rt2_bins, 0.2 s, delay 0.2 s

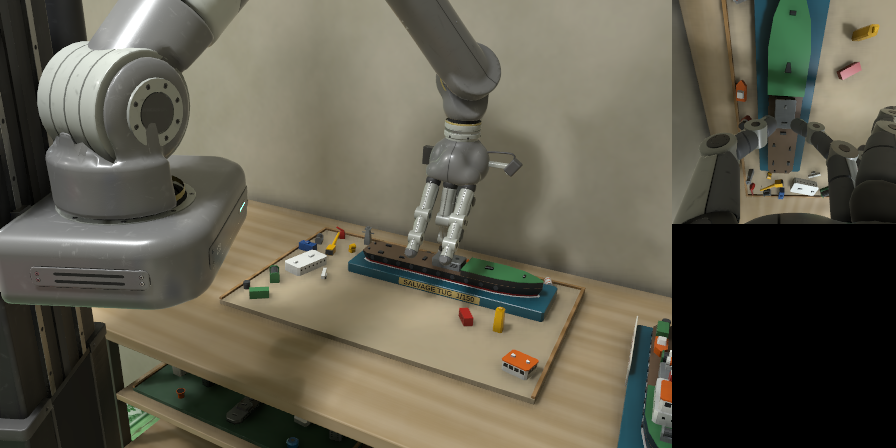R 471 413 105, -1 -2 -100, -42 -91 2, 18, tips 0 -22 176, 30 122 159, 0 19 178, -30 117 163. Base. Camera 332 -660 567, -6 92 -39, 100 7 1

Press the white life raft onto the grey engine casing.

0 166 127 127 130 128 148 250 128 132 126 128 126 130 128 121 126 128 126 130 128 128 128
